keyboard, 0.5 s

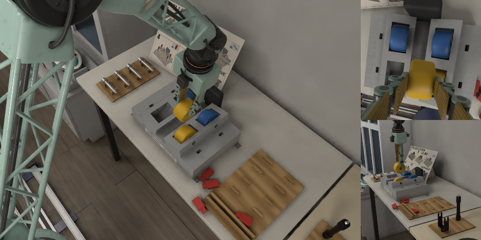R 44 853 658, -9 99 13, 66 16 -74, 50. Camera 1092, 2 82 57, 100 -2 0

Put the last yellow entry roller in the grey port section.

> a67 f37 w37 i1 j1 x11
